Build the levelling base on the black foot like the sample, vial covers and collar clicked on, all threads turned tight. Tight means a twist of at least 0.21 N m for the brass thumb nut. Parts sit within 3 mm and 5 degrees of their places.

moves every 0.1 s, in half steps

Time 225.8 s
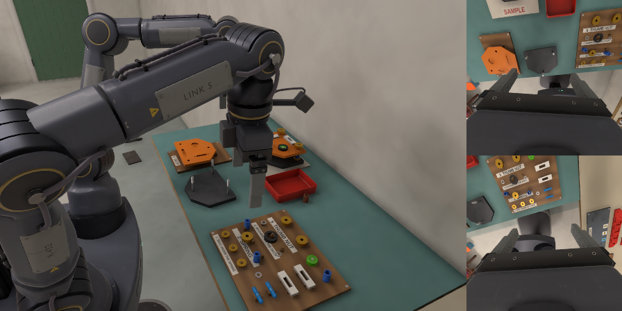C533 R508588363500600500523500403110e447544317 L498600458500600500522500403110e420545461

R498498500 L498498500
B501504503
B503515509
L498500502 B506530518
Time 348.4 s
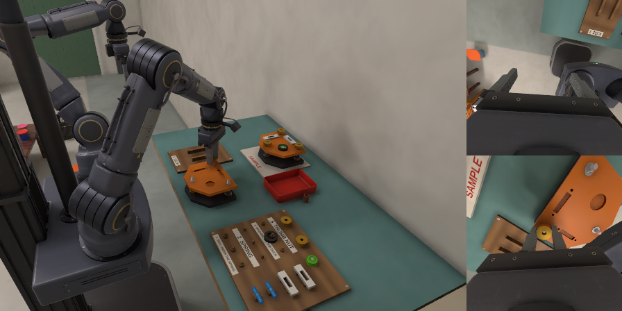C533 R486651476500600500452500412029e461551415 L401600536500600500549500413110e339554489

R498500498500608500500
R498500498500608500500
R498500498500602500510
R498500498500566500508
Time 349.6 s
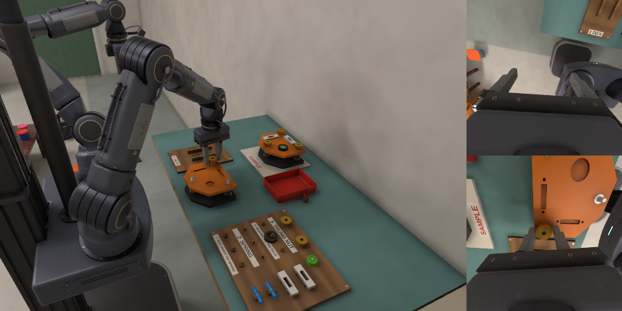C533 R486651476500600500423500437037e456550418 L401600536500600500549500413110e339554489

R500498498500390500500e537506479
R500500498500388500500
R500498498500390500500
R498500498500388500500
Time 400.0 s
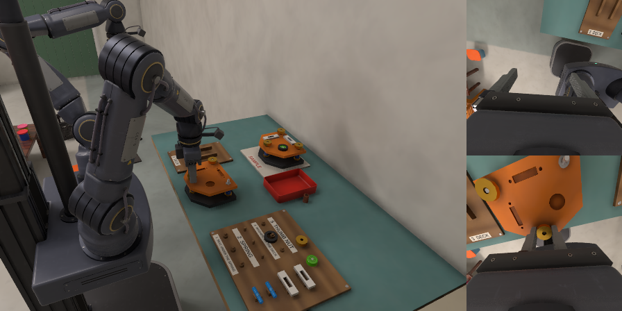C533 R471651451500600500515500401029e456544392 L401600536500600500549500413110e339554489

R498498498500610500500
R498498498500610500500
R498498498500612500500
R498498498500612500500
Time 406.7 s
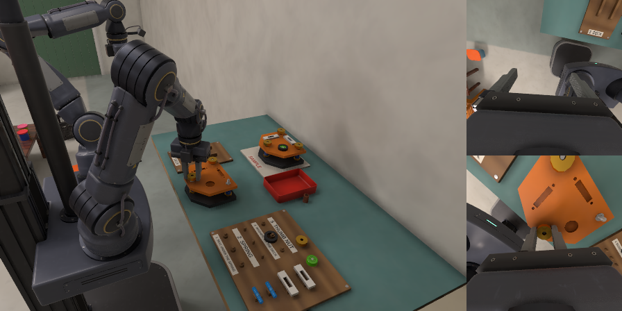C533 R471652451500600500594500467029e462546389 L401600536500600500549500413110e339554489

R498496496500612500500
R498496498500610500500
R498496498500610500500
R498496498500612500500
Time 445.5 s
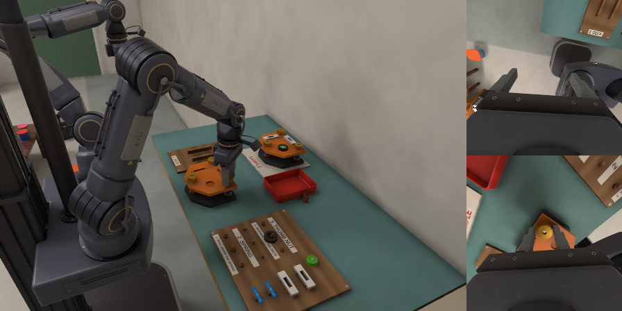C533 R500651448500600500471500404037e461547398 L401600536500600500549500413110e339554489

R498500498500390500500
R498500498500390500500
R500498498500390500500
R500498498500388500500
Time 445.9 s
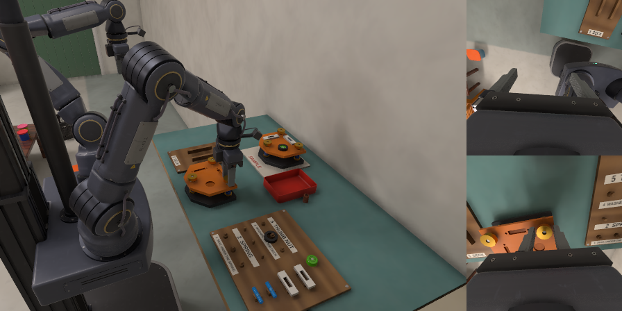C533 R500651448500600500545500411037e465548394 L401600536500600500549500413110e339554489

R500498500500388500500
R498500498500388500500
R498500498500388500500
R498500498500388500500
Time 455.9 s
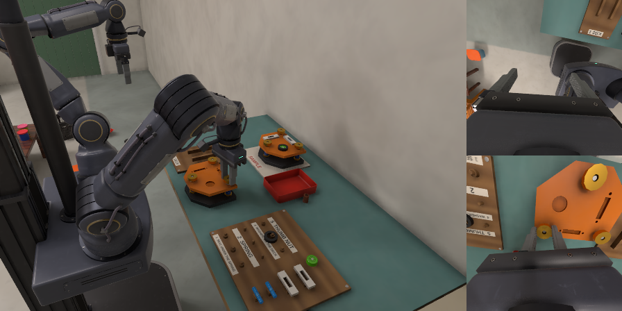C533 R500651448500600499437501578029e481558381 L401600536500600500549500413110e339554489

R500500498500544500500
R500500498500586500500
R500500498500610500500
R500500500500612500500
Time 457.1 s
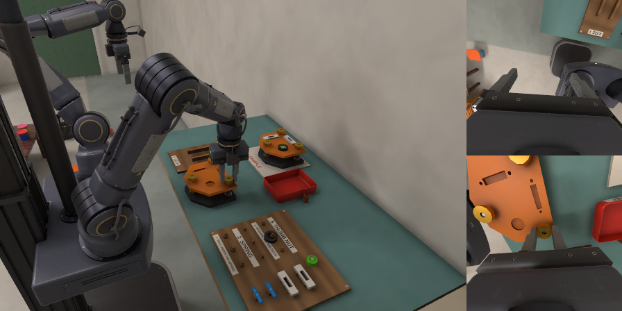C533 R500651448499600500598501520029e471551389 L401600536500600500549500413110e339554489

R500498500500612500500
R500498500500612500500
R500498500500612500500
R500498500500610500500
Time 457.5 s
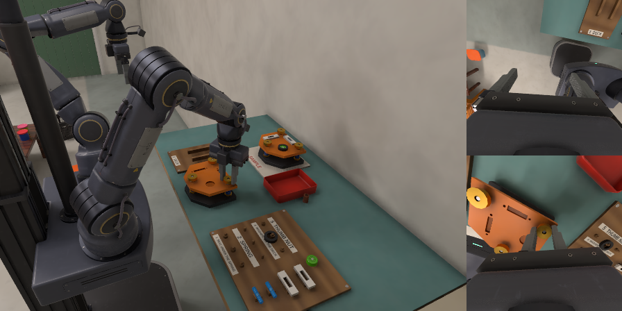C533 R500651448499600500583501445029e468549392 L401600536500600500549500413110e339554489

R500498500500612500500
R500498500500612500500
R500498500500612498500
R500498500500610498500
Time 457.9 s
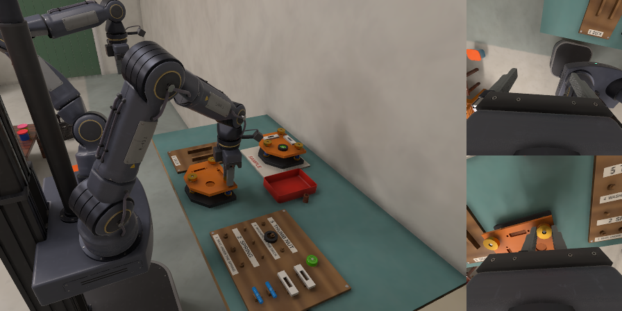C533 R500651448500600500519500402029e464548395 L401600536500600500549500413110e339554489

R500498500500610500500
R500498500500612500500
R500498500500610500500
R500498500500612500500
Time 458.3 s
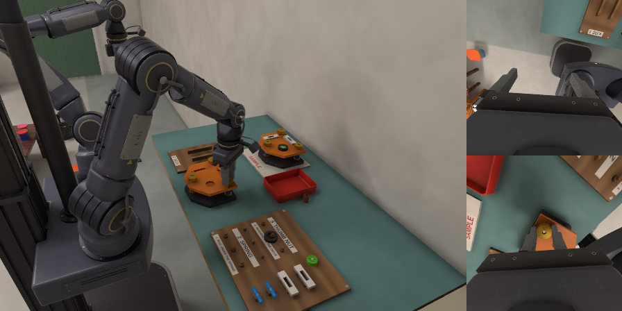C533 R500651448500600500444500417029e460546399 L401600536500600500549500413110e339554489

R500498500500610500500
R500498500500610500500
R500498500500612500500
R500498500500604500510
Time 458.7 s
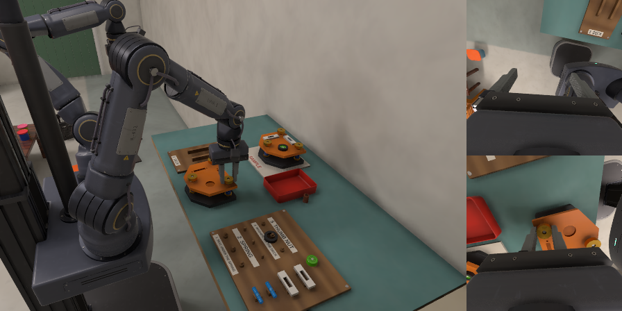C533 R500651448500600500402500480029e455545404 L401600536500600500549500413110e339554489

R500498500500568500508
hold
hold
hold
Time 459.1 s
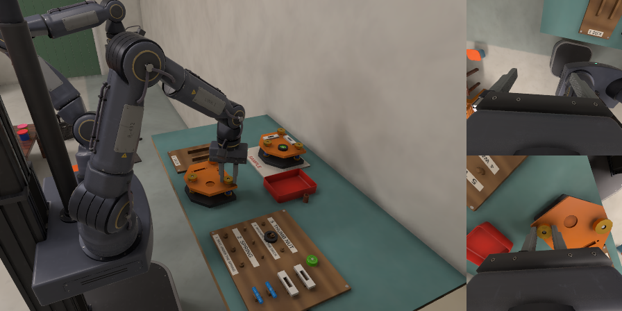C533 R500651448500600500401500511029e454545406 L401600536500600500549500413110e339554489

hold
hold
hold
R498498498500492500500
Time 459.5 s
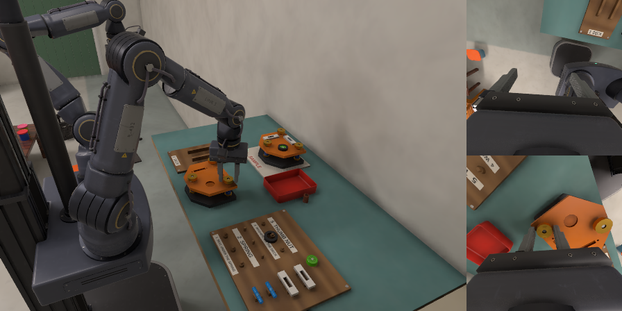C533 R500651449500600500400500510037e454545407 L401600536500600500549500413110e339554489

R498498496500456500500
R498500496500416500500
R500500498500394500500
R500500498500390500500
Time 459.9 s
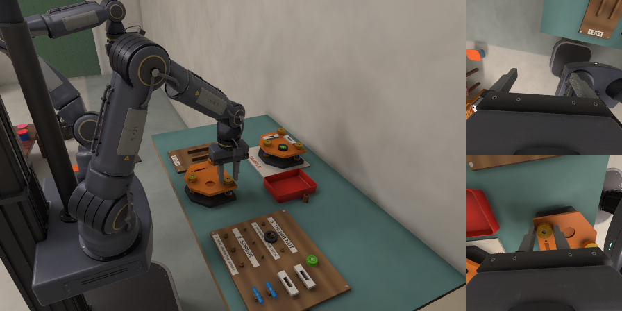C533 R500651449500600500411500454037e456545403 L401600536500600500549500413110e339554489

R500498498500390500500
R498498498500388500500
R498498498500390500500
R498500498500388500500
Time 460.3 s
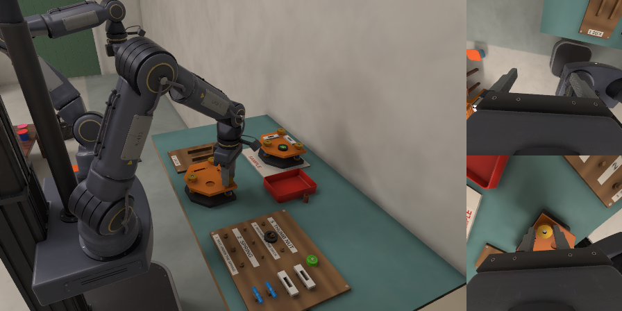C533 R500651448500600500470500405037e461546398 L401600536500600500549500413110e339554489

R500500498500390500500
R500500498500390500500
R500498498500388500500
R498498498500390500500
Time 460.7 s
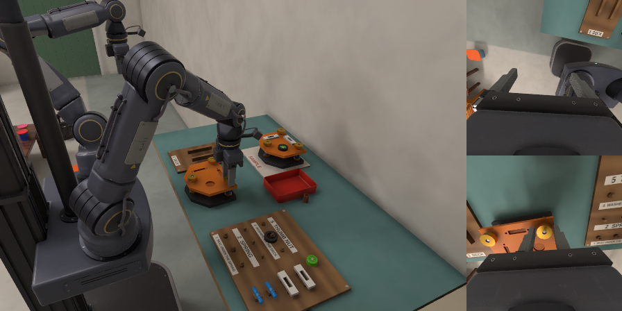C533 R500651448500600500546500411037e465548394 L401600536500600500549500413110e339554489

R498498498500390500500
R498500498500388500500
R500500500500390500500
R500500500500388500500
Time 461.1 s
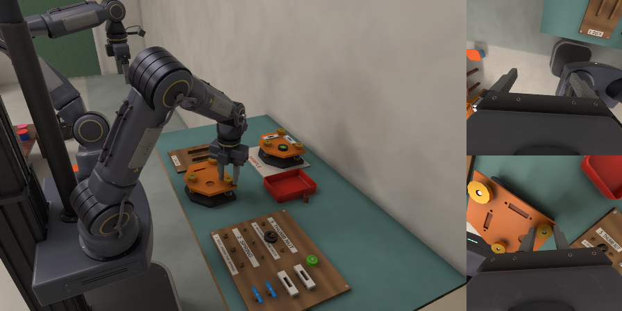C533 R500651449500600500595500469037e468550391 L401600536500600500549500413110e339554489

R500498498500388500500
R498498498500388500500
R498500498500388500500
R498500498500388500500
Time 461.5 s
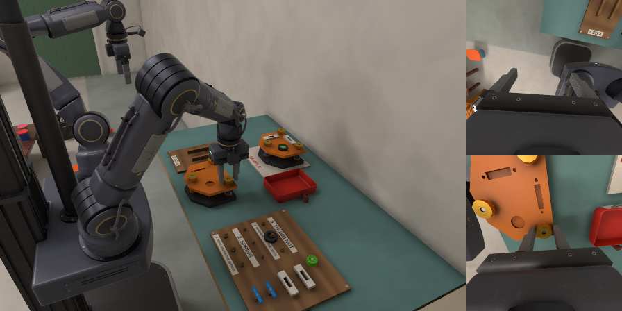C533 R500651448500600500589500546037e472552388 L401600536500600500549500413110e339554489

R498500498500390500500
R498500498500390500500
R500500498500390500500
R500498498500388500500
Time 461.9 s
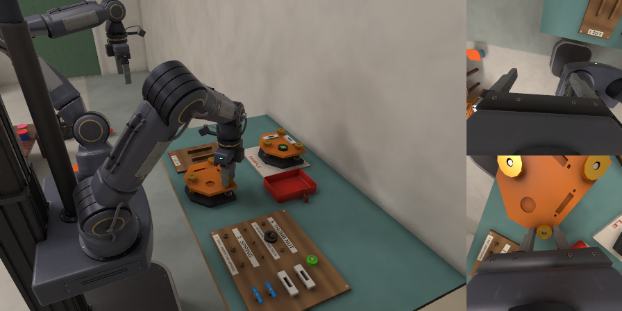C533 R500651448500600499530501595037e476554385 L401600536500600500549500413110e339554489

R500498500500388500500
R498498500500388500500
R498500500500390500500
R498500498500396500500
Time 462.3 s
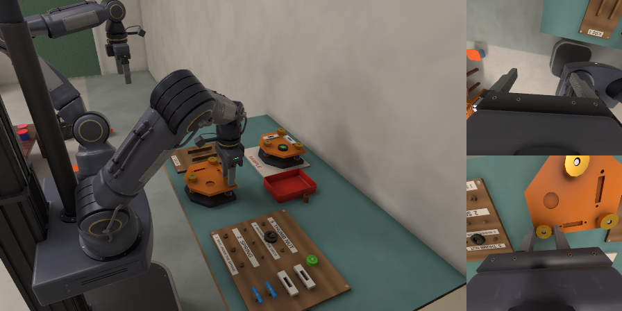C533 R500651448500600499454501589037e479557382 L401600536500600500549500413110e339554489

R500500498500434500500
R500498498500472500500
hold
R498498498500500500482
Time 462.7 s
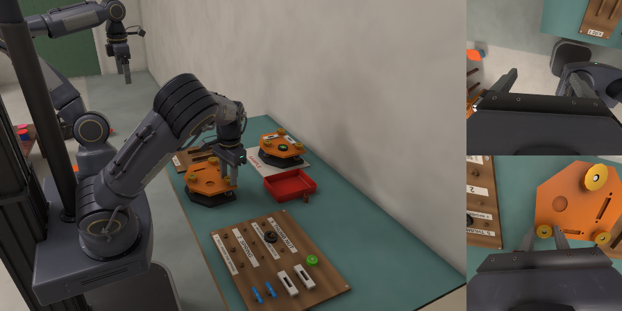C533 R500651448500600499437501577037e481558381 L401600536500600500549500413110e339554489

hold
hold
hold
hold
hold
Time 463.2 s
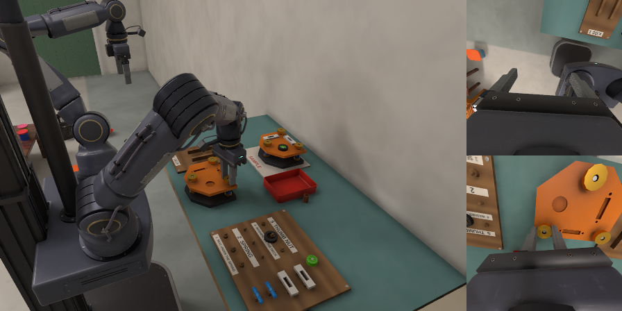C533 R500651448500600499437501578029e481558381 L401600536500600500549500413110e339554489

hold
hold
R500500498502546500500
R500500498502592500500
R500500498500614500500
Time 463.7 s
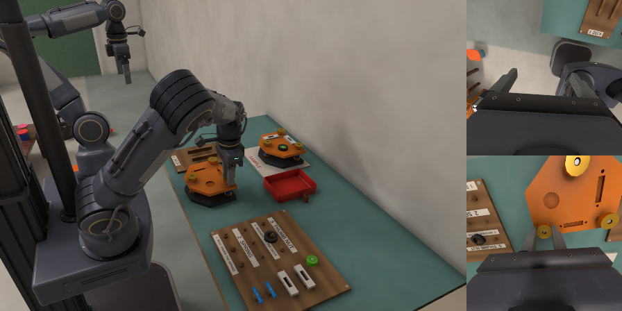C533 R500651448500600499472501596029e479557382 L401600536500600500549500413110e339554489

R500500500500618500500
R498500500500620500500
R498500500500618500500
R498500500500618500500
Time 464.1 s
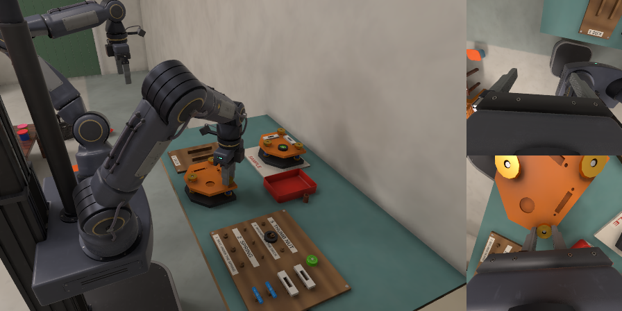C533 R500651448500600499553501585029e475554385 L401600536500600500549500413110e339554489

R498500500500616500500
R498498500500616500500
R500498500500616500500
R500498500500618500500
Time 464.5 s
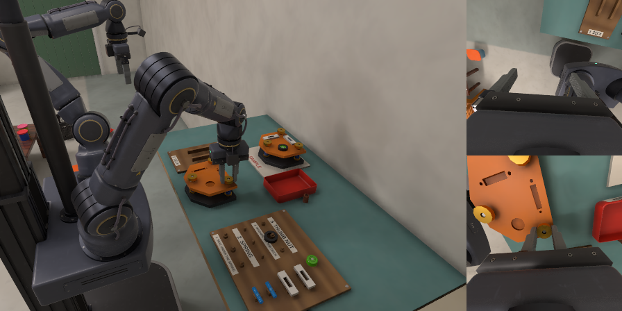C533 R500651448499600500598501519029e471551388 L401600536500600500549500413110e339554489

R500498500500618500500
R500498500500618500500
R500498500500616500500
R500498500500620500500
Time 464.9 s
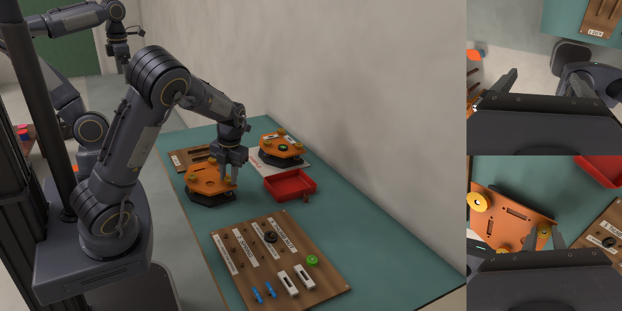C533 R500651448499600500580501440029e467549392 L401600536500600500549500413110e339554489

R500498500500616500500
R500498500500618500500
R500498500500618500500
R500498500500618500500
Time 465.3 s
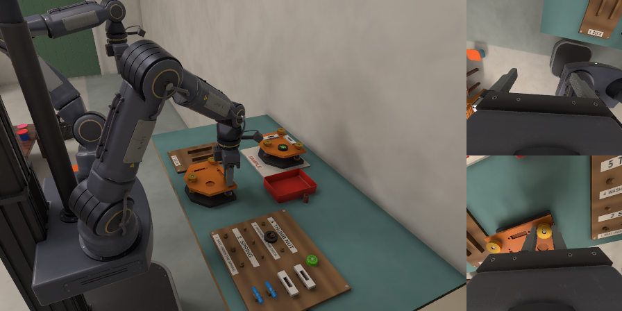C533 R500651448500600501510501401029e464547395 L401600536500600500549500413110e339554489

R500498500500620500500
R500498500500618500500
R500498500500614500500e485496517
R500498500500594500500
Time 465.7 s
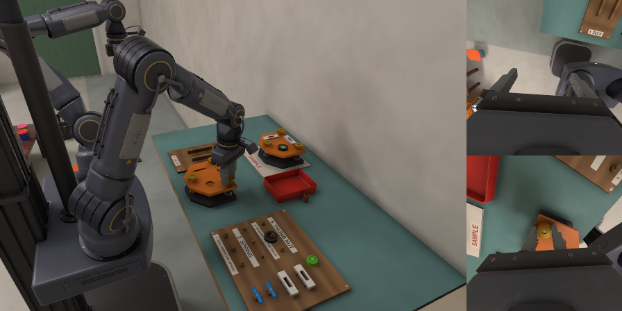C533 R500651448500600500436501424029e460546399 L401600536500600500549500413110e339554489

R500498500500572500500
R500498500500550500500
R500498500500536500500
R500498500500526500500
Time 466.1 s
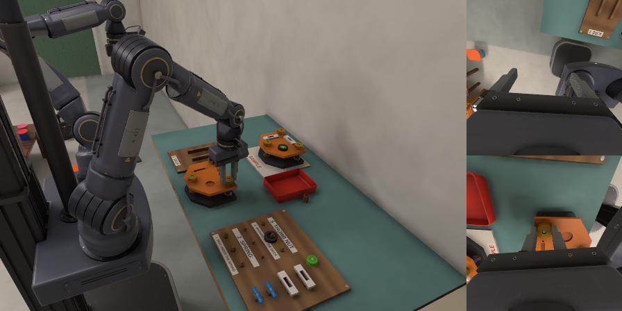C533 R500651448500600500415500448029e458546401 L401600536500600500549500413110e339554489

R500498500500520500500
hold
R500498500502508500500
hold
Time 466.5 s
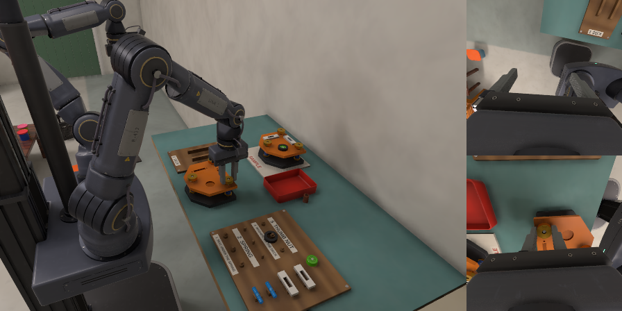C533 R500651448500600500412500452029e457546402 L401600536500600500549500413110e339554489

hold
R500498498500504500510
R500498498500504500508
hold
hold
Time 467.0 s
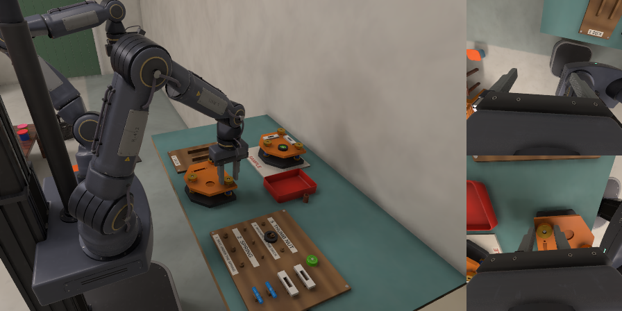C533 R500651448500600500411500454037e457546402 L401600536500600500549500413110e339554489

hold
hold
R498488498
R502474496500498500500
R515462483500492500500
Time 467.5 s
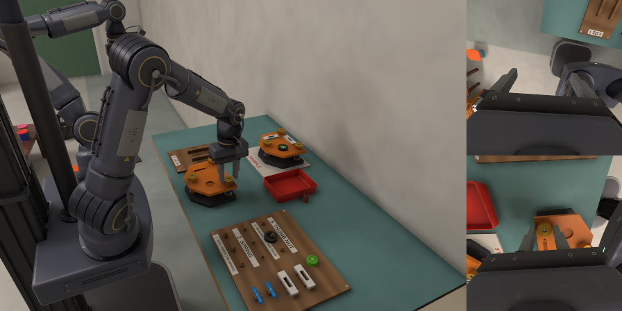C533 R500649448500600500411500454037e457545401 L401600536500600500549500413110e339554489

R529464463500484500500
R548480440502476500500
R563500422500468500500
R571512412500464500500
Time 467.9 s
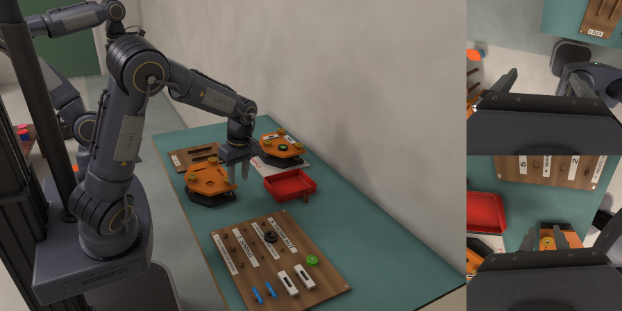C533 R509645438500600501420501440037e459545393 L401600536500600500549500413110e339554489

R571514412500464500500
R571514412500464500500
R573514413500462498500
R571512414500462498500
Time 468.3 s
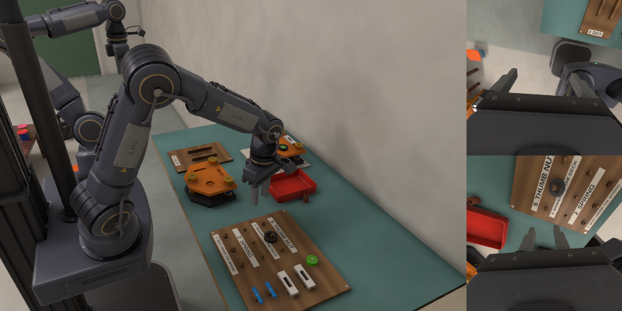C533 R524648420500600501438501422037e465548388 L401600536500600500549500413110e339554489

R571512414500462498500
R569512414498464500500
R571514412498462500500
R571512414500462500500
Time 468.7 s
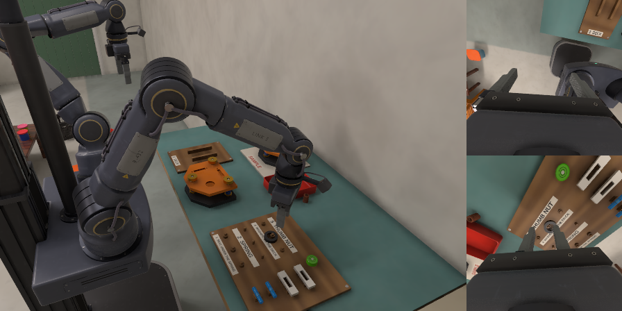C533 R539651402500600500460500408037e474553384 L401600536500600500549500413110e339554489

R569512416500464498500
R565512420500466498500
R556512432500470498500
R536516455500482500500
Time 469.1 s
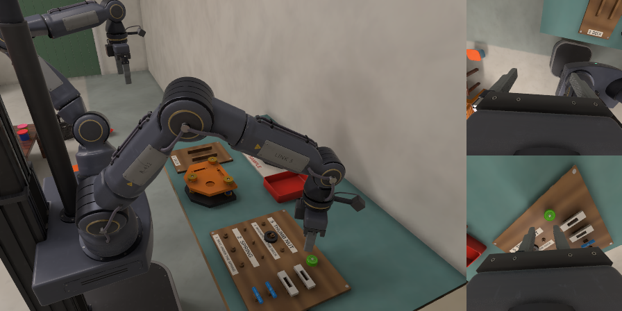C533 R552653386500600501483501401037e482560379 L401600535500600500549500413110e339554489

R517518479500490500500
R504512494
hold
hold
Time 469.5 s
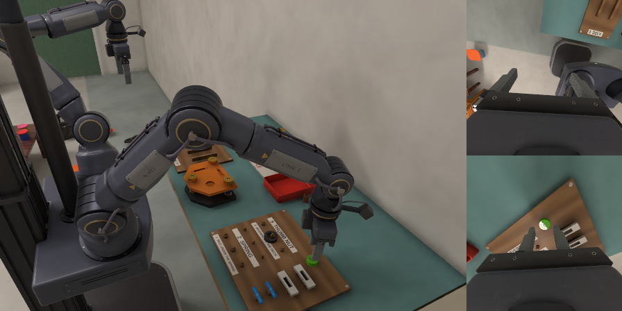C533 R555656384499600501488501401037e485562378 L401600535500600500549500413110e339554489

hold
hold
hold
R496498500
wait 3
R500508500
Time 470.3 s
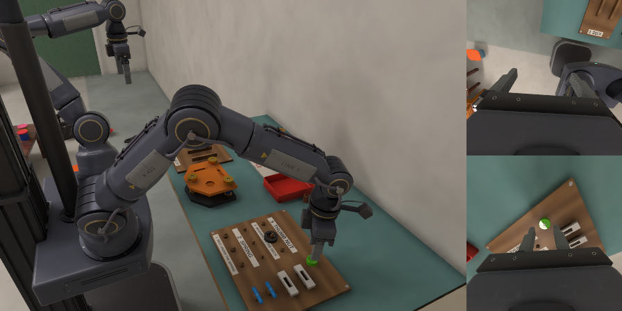C533 R554656384500600501488501401037e485562378 L401600535500600500549500413110e339554489

R500518500
R498528500
R498532498
R498530498
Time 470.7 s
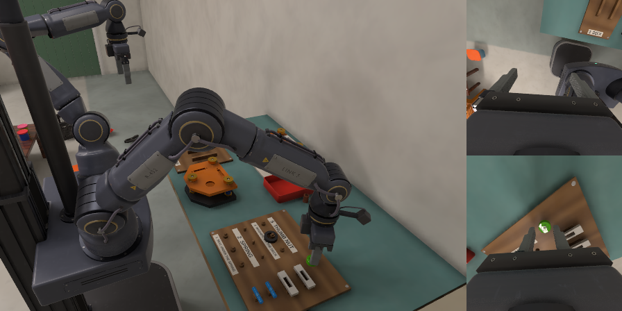C533 R554661384500600501488501401037e487564378 L401600535500600500549500413110e339554489

R498520500
R498508500
hold
hold
R498498500500500500487
